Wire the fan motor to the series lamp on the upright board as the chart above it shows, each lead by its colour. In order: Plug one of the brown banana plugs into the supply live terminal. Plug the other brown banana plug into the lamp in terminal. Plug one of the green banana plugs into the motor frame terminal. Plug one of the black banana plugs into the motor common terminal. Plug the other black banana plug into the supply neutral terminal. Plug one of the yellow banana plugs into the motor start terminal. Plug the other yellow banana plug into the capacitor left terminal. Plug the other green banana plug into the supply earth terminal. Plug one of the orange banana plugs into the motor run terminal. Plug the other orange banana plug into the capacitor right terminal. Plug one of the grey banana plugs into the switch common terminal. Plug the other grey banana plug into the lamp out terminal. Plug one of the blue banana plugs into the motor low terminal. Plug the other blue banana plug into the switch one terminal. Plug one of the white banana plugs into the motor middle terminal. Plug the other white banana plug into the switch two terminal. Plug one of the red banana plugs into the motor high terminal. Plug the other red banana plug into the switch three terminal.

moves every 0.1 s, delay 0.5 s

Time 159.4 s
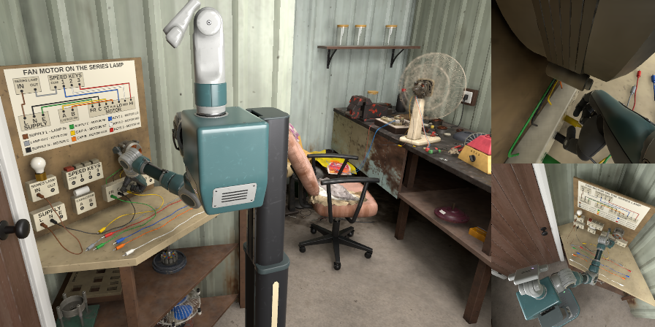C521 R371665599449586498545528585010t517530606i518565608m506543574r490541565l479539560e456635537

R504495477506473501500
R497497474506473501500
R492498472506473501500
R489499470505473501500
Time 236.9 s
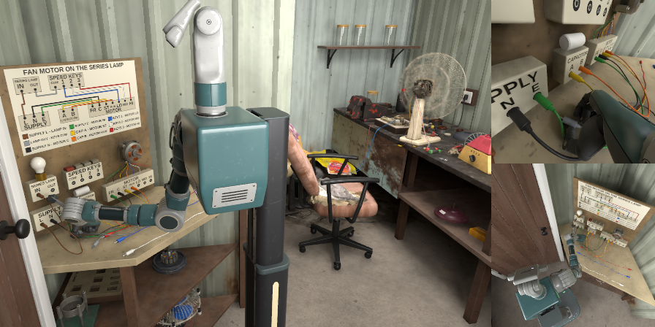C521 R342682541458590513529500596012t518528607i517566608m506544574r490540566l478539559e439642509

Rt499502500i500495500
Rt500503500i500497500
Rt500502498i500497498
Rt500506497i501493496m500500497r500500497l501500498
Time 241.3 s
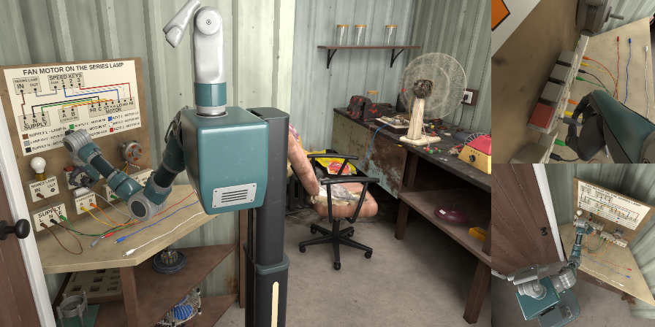C521 R341638553442581492556546569001t517534606i519556608m506545563r490543557l478542551e419633510

R494498502t506524484i506477482
R493498503t506525483i506476480
R493497502
R493497502
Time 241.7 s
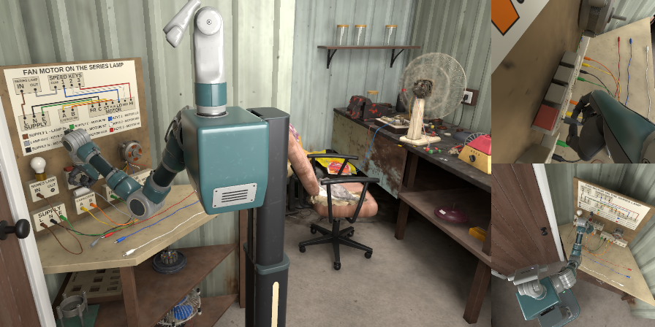C521 R340638554442581492556546569000t516535606i519556608m506545564r490543557l478542552e418632511

R493497502
hold
hold
R494497502
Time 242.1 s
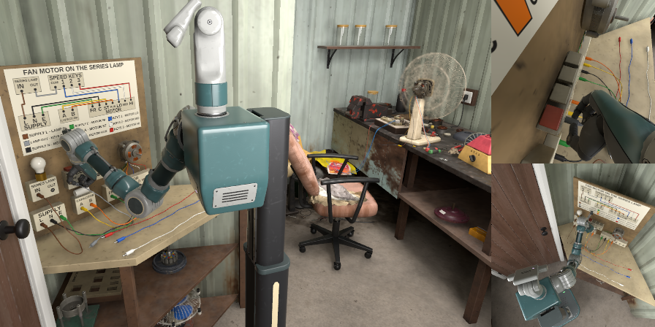C521 R338638554443582492556546569000t515536605i518556608m506545563r490543556l478542551e417631511

R496497501t503513493i503485492
R500498500t500499500i500499500
R502499499i500501500
Rt500498500
Rt501498500i500502500
Rt501497500
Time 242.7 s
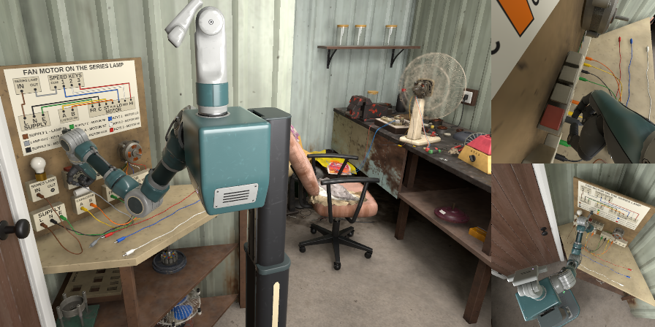C521 R338638554442581492556546568000t515537605i518557609m506545563r490543556l478542551e416631511

Rt501493501i499507499m500499504r500498503l500499503
Rt502495501m500499507r500497504
Rt502498501i499504499m500498507r500498506l501498506
R502498498m500500506r500500504l500499504
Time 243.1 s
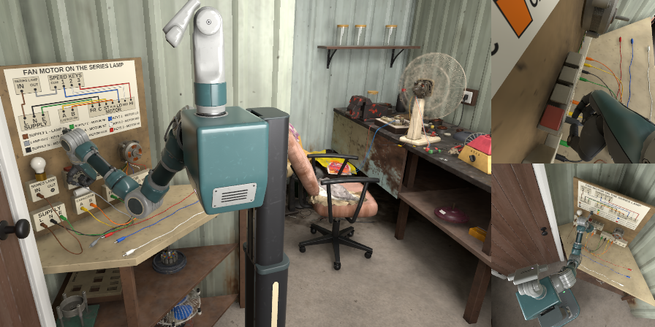C521 R338638554442581493556546569002t514535605i518559609m506545563r490543556l478542551e417631511

Ri500499500m500500504r500500503l500500503
R502499499m500501503r500500502l500500502
Rr500500502
Rr500500502
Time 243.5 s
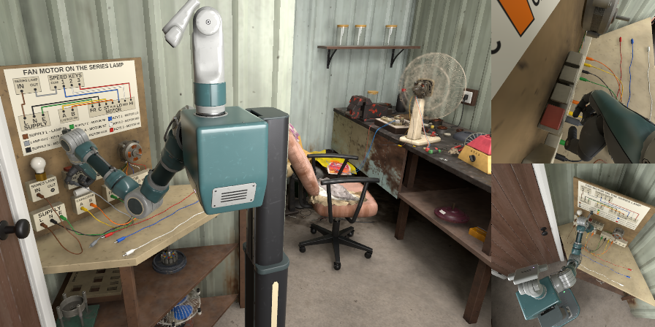C521 R338638554442581492556546569010t515529606i517565608m506544567r490541559l478541553e417631511

R503498499500499501500r500500502l501500501
R511490497501496501500
R520482494502492501500
R527481489504484502500l500499501e522510510
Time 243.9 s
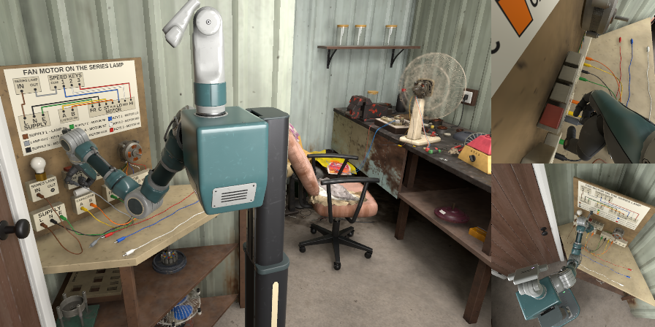C521 R338638554442581493556546569010t517530607i517565608m506543573r490540563l478540557e417631511

R529485484506477503500e530514511
R527494483507475503500e534515509
R524502483506475503500e536514506
R521507484506474503500
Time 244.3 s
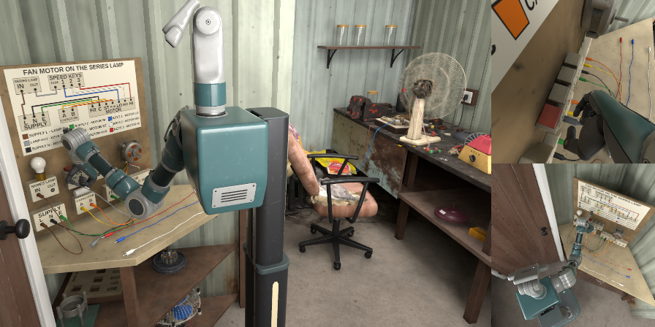C521 R340636553442581491554546571010t517530607i517565608m506544574r490540566l479540559e418632511

R520511484507474503500
R519514485507475503500
R519515486506475503500
R518516486506475503500
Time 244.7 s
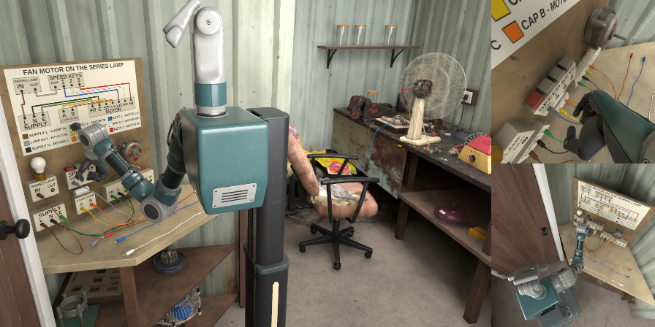C521 R351630547443580481529542586010t517530607i517565608m506544574r490540566l479539560e430638514

R518517486506474503500
R518518486506474503500e544498508
R517518486507475503500e543495509
R516519487507475504500e539493509
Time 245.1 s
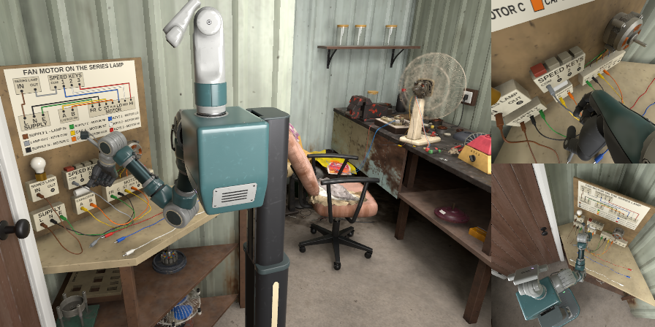C521 R360635540450580468492533594010t517530607i517565608m506544574r490540566l479539560e448643516

R515519487506475504500
R513518488506475503500
R512518488506475503500
R510517490507474503500
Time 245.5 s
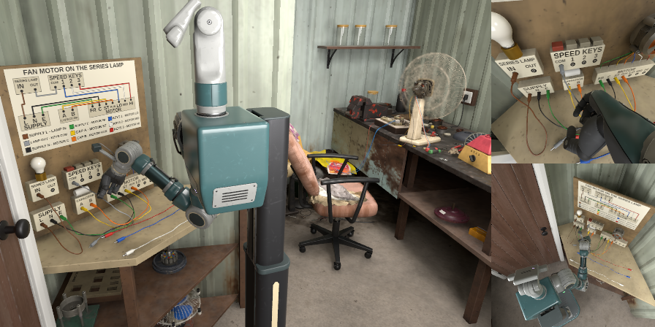C521 R368643534461582457455523586010t517530607i517565608m506544574r490540566l479539560e467644518

R508517493507475503500
R504516496506477503500
R501516497505479502500
R499516499504484502500
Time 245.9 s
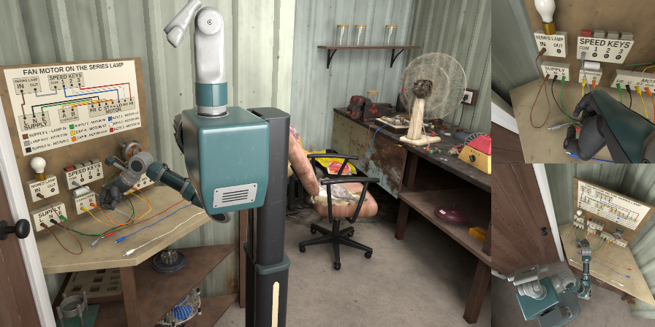C521 R375652528476585453422512561010t517530607i517565608m506544574r490540566l479539560e484639524

R500515499503490502500
R501509499501495501500
hold
R500500499
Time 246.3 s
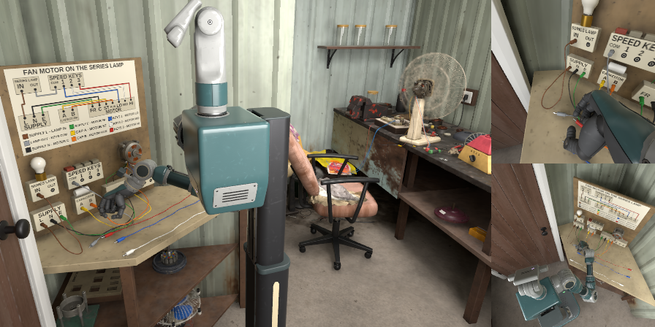C521 R378659526488588454406504534010t517530607i517565608m506544574r490540566l479539560e488635531

hold
hold
hold
R499500499
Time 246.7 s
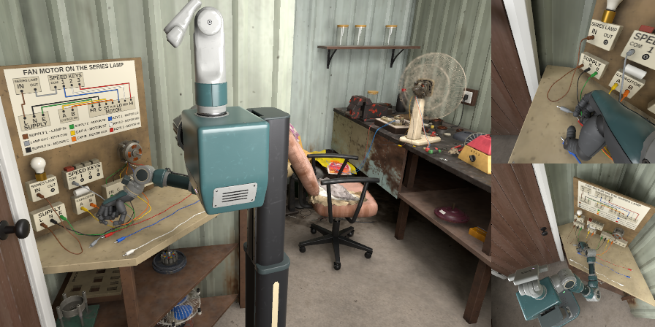C521 R378665526493590456401501517010t517530607i517565608m506544574r490540566l479539560e488632535

hold
R499500499
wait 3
R494503498
R486507495501500500500
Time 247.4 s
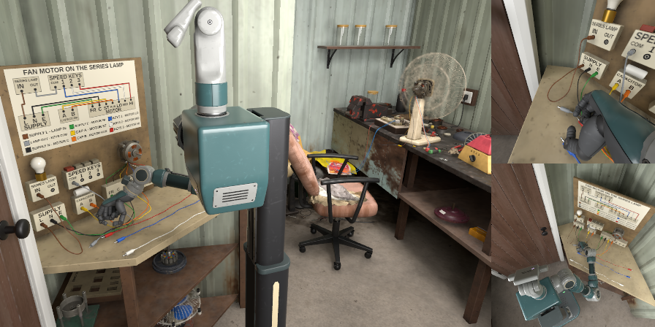C521 R378665526493590456401501517010t517530607i517565608m506544574r490540566l479539560e487633535

R479511493501501500500
R475514492
R474517492
R478520493501502501500
R487522495
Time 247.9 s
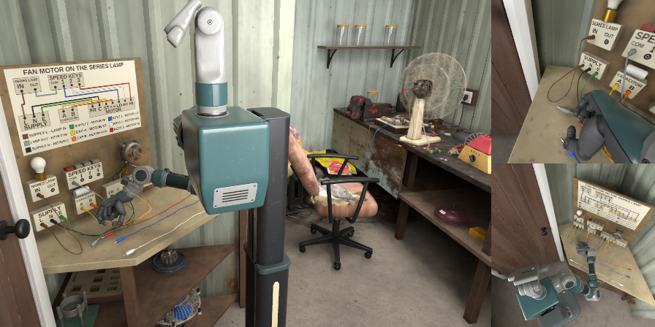C521 R377666526493590456401501517010t517530607i517565608m506544574r490540566l479539560e486633535

R496522497
R500517499500500500500
R501511499
R501505500
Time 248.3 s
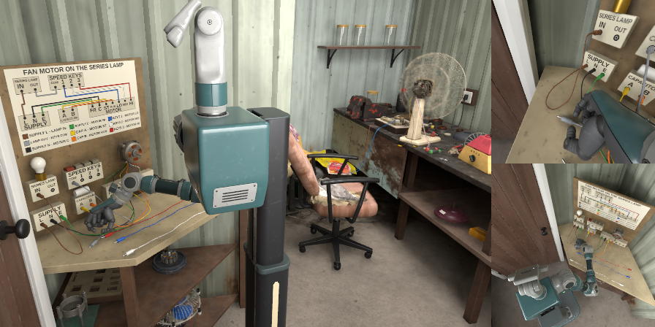C521 R367672523493590457402501518010t517530607i517565608m506544574r490540566l479539560e476636534

hold
Rt500499500
Rt500502500i500497500
Rt500504500i501495500
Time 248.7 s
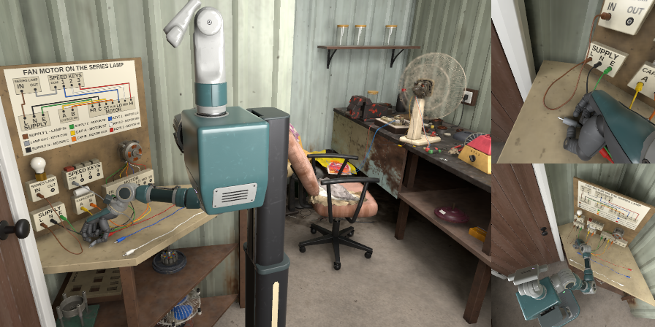C521 R363681521492590457402501519010t517530607i517565608m506544574r490540566l479539560e473638531

Ri501495500
Rt500503500i501495500
Rt500502500i500495500
Rt500502500i500495500
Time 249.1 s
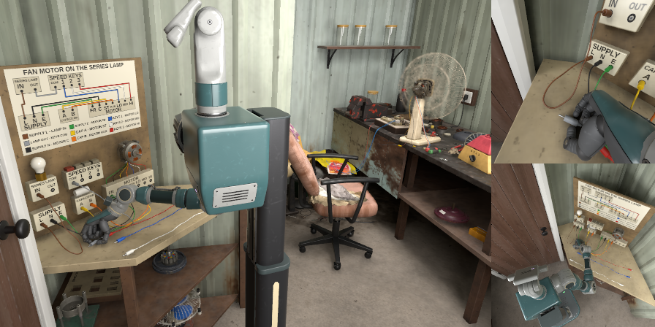C521 R363682521492590457402500519010t517530606i517565608m506544574r490540566l479539560e473638531

Rt500499499i500498499
Rt500504498i501494497m500500498r500500498l500501498
R502501499t501508496i502491495m500500497r500500497l501500497
Rt501510496i502490495m500500497l501501497
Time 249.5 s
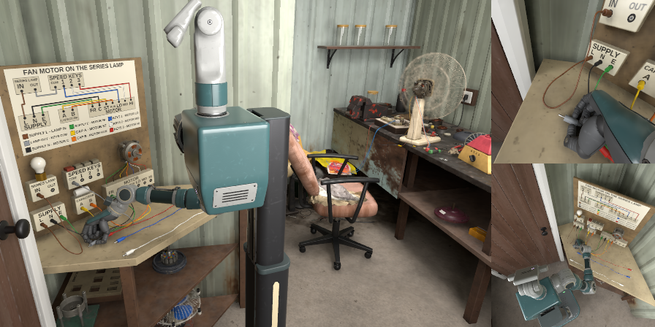C521 R363682521492590457402500519004t518533606i518560608m506544574r490540566l479539560e473638531

Rm500500497r500500497l501501497
Rm500500497r500500497
Rt501509496m500500497l500500498
Rm500500497r500500497l500500498
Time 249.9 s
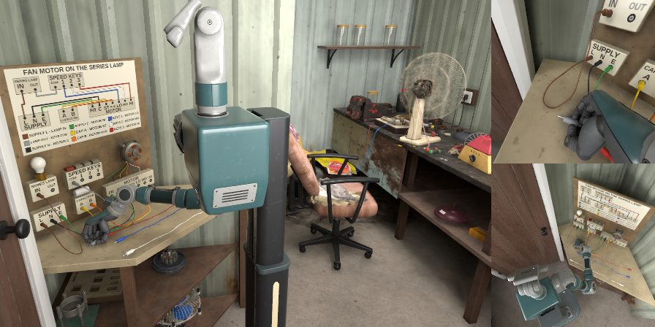C521 R363682522492590457402500519002t518533606i518557608m506544573r490540566l478539559e473638531

hold
Ri502490495m500500497r500501497l500501498
R501498499
R503487498499501500500
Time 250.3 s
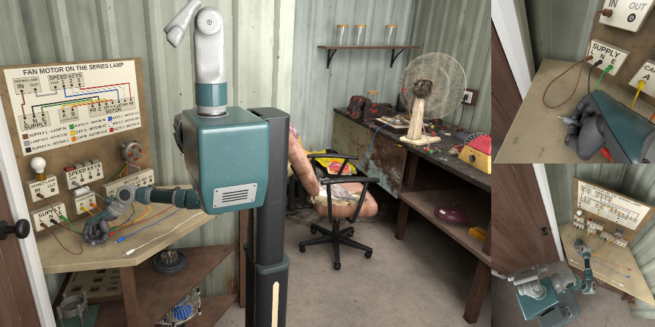C521 R363682522492590458402500519000t518535606i519556608m506544569r490541562l479540555e473638530

R506474496497504501500t501508496i500491495m500501498r500501498l500501498
R515465489491509501500t501505498i499494497
R523462483486515501500t501504498i499495497e525506476
R525468482484518500500t501505498r500501499e529506472
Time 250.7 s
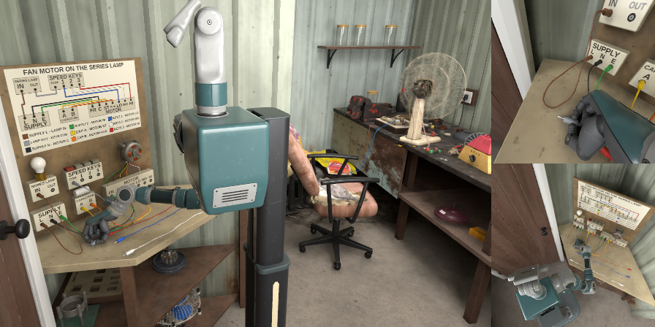C521 R363682522492590457402500519000t518535606i519556608m506544566r490541559l479540553e473638530

R523475483483519499500t501506497i500493496e529500481
R517480485483520498500t501507497e525496490
R512480488484521496500t501506497e518496494
R508481490485521495500t501505498i501495497e510498496
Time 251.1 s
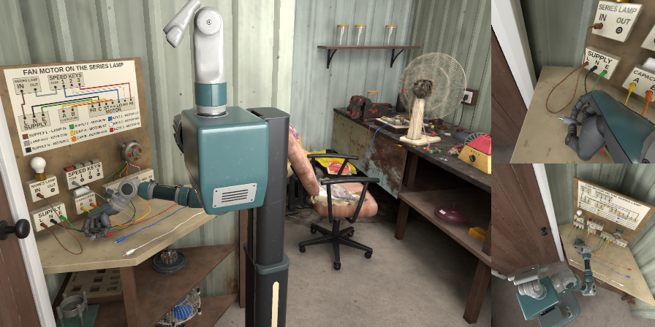C521 R366673519488587452403501526001t517534606i520556608m506545563r490542557l478542551e478638529

R504481491486522494500e504499498
R502481491487522493500l500500501e498501500
R501481492487521493500t500505498r499500500e493502503
R499481493487521493500i501494497e488503506
